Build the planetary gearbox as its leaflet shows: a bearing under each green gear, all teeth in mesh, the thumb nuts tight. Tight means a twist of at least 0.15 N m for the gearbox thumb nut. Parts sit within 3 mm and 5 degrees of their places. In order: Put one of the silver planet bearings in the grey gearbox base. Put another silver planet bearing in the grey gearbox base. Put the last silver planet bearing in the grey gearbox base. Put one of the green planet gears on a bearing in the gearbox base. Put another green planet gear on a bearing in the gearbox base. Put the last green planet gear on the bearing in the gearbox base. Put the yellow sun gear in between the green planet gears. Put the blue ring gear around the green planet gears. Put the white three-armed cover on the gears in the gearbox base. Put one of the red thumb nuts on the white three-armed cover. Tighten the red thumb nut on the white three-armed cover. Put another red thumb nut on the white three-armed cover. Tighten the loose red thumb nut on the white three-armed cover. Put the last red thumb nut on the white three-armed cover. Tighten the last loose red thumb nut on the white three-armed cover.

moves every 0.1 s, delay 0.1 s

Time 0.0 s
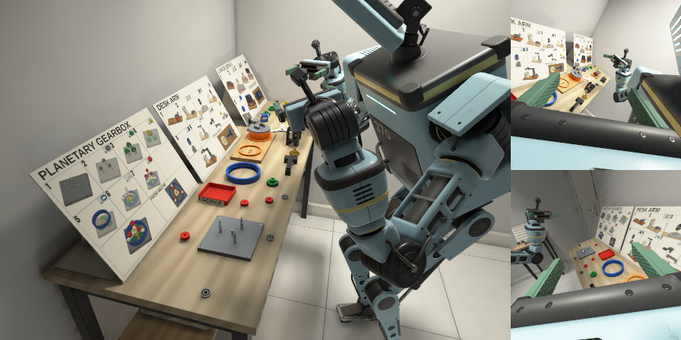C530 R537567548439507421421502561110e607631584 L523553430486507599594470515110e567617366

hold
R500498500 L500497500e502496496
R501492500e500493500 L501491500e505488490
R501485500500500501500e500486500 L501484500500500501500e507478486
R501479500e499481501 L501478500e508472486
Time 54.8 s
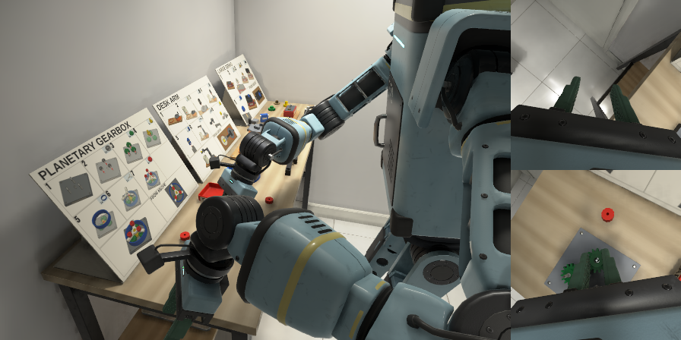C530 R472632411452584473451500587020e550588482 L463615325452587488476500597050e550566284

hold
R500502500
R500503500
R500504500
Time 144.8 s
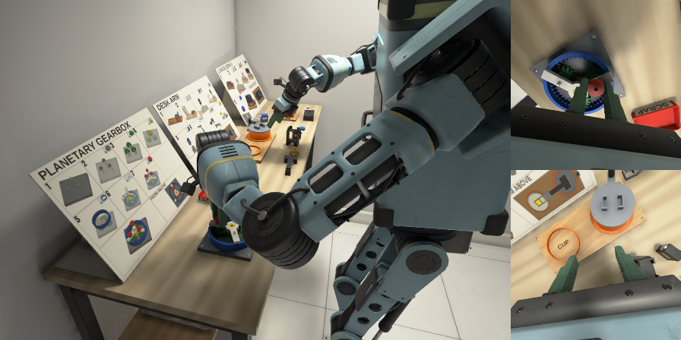C530 R514615546459587528557500582060e605557562 L474632412500600500452500588025e508581342

L499500500501556500500
L499500500502556500500
L499500500502556500500
L499500500502556500500
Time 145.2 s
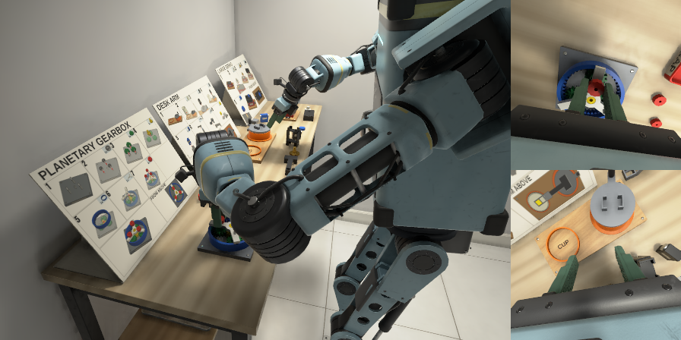C530 R514615546459587528557500582060e605557562 L474632412501600500533500595025e504575340

L499500501501556500500
L499499501501556500500
L499499501502556500500
L499499501502556500500
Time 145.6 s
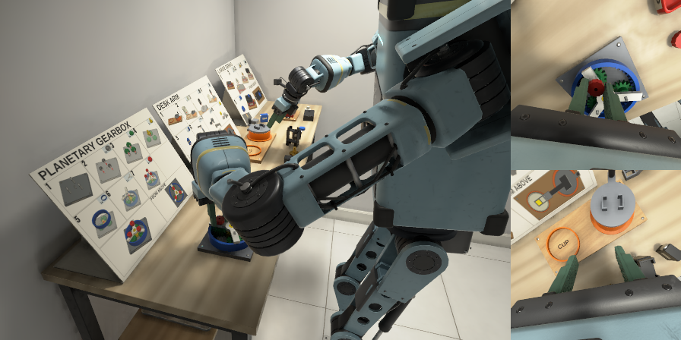C530 R514615546459587528557500582060e605557562 L474632412500600500592500539025e501570339

L499499501502556500500
L499499501501556500500
L499499501501556500500
L499499501501556500500
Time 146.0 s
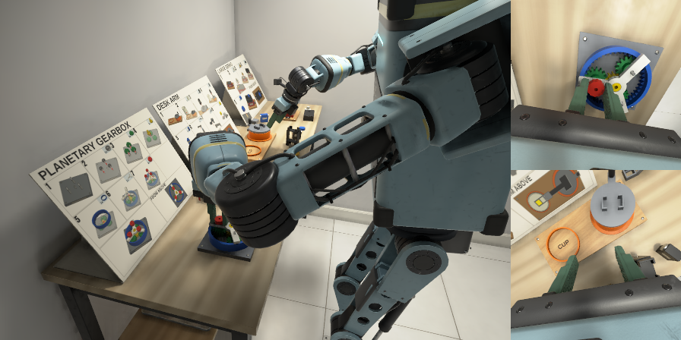C530 R513615546459587528557500582060e605557562 L474632412500600500591500458025e499566339

L500499501501556500500
L500499501502556500500
L500499501502556500500
L500499501501556500500
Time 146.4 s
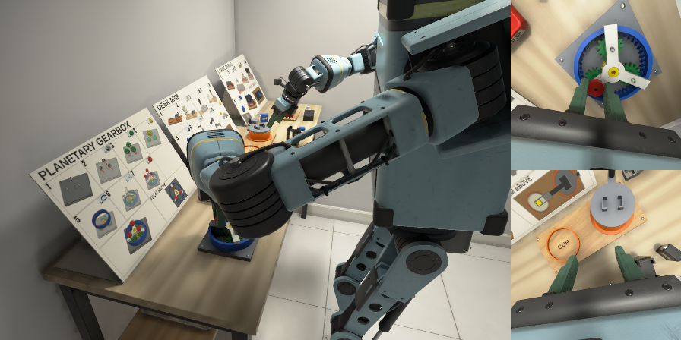C530 R513615546459587528557500582060e605556562 L474632412500600500531500405025e497562339

L500499501501556500500
L500499500502556500500
L500499500502554500500
L500499500501544500500
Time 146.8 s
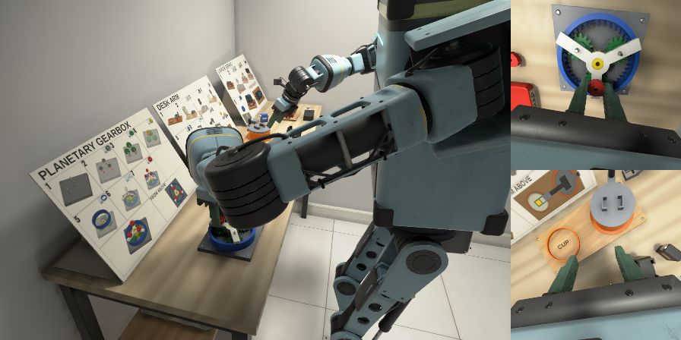C530 R513615546459587528557500582060e605556562 L474632412500600501451501413025e495558339

L500499500500531500500
L500499500500516500500
hold
hold
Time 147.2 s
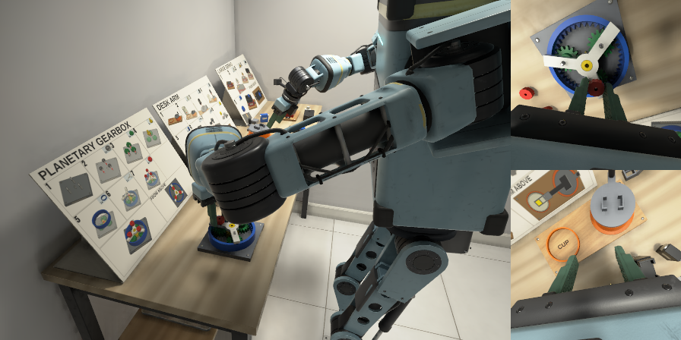C530 R513615546459587528557500582060e605557562 L474632412500600500422500438025e495556340

L500499500500500500500
hold
L500499500500495500514
L500499500500487500509
L500500499500474500500
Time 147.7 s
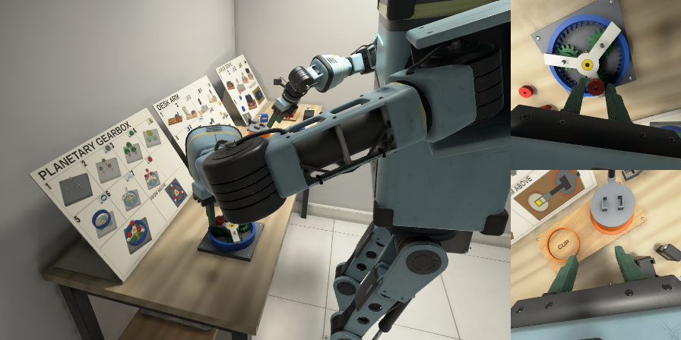C530 R513615546459587528557500582060e605556562 L473631412500600500425500434038e495556340

L500501500500458500500
L500500500499447500500
L501500500499444499500
L500500500499444500500
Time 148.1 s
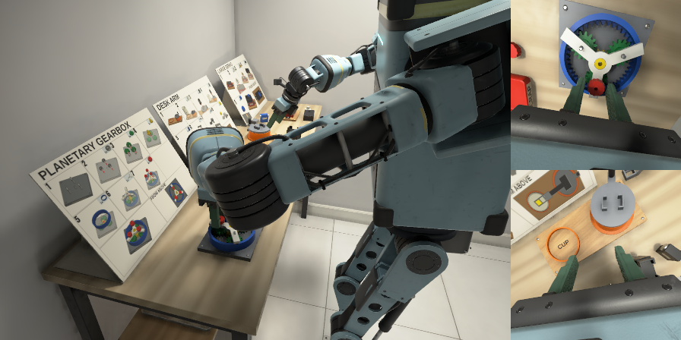C530 R513615546459587528557500582060e605557562 L474632412500600500480500402034e496559339

L500500499499444500500
L500500500499444500500
L500500500499444500500
L500501500500444500500
